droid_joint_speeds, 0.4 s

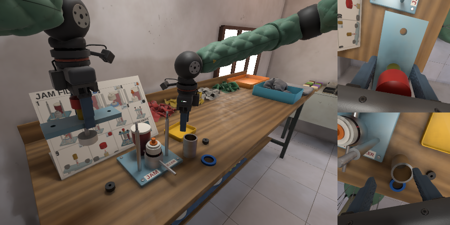R joints 73 38 -99 105 -109 76 -144, 698 -103 148, 0 0 -100, 58 -82 0, 66. L joints 74 50 -87 109 76 -84 -30, 726 218 262, 0 0 -100, -100 0 0, 58. Torso joints 888. Base. Camera 330 309 443, 68 -61 -42, -66 -75 2

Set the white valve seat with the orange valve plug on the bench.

[0.08, -0.33, 0.07, -0.24, 0.12, 0.10, -0.08, 0.40, 0.00, 0.00, 0.00, 0.00, 0.00, 0.00, 0.00, 0.57, 0.000, 0.000, 0.000, 0.000]
